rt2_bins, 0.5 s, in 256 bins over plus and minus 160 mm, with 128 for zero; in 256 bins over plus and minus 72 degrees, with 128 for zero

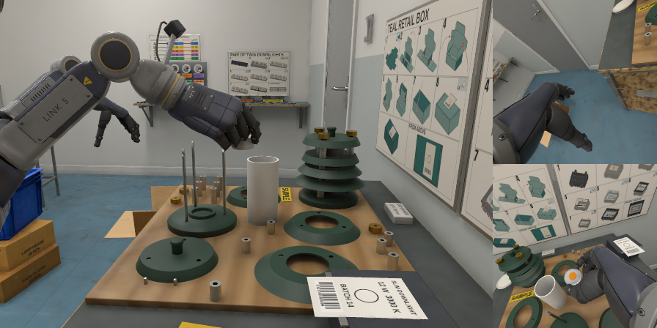R 456 -305 208, 69 25 -68, 34 -94 -1, 18, tips 15 25 124, 16 72 125, 6 45 63, -10 43 56, -22 42 51. L 435 274 119, 0 0 -100, -100 0 0, 96, tips 15 12 123, 21 -106 124, 4 -106 125, -13 -107 122, -28 -104 102. Base. Camera 67 -813 321, 60 76 -25, 79 -62 0

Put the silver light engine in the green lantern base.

0 114 195 141 127 128 155 246 128 128 128 128 128 128 128 128 128 128 128 128 128 128 128 128 128 128 128 128 128 0 128 128 128 128 128 128 128 128 128 128 128 128 128 128 128 128 128 128
